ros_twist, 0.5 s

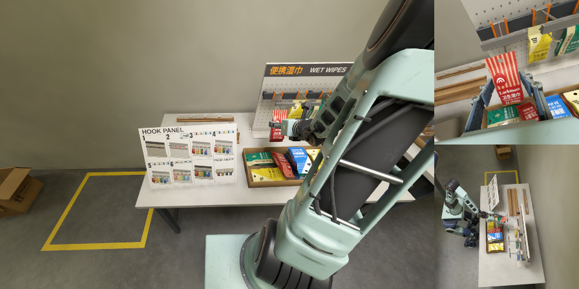R 547 -170 233, 81 0 -59, 0 -100 0, 67. Base. Camera -2 134 715, 66 -1 -75, -2 -100 0

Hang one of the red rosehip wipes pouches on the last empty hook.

twist: {linear: {x: 0.034, y: -0.001, z: -0.013}, angular: {x: 0.00, y: 0.00, z: 0.00}}
gripper: {position: 0.066}
cmd_vel: {linear: {x: 0.000, y: 0.000}, angular: {z: 0.000}}
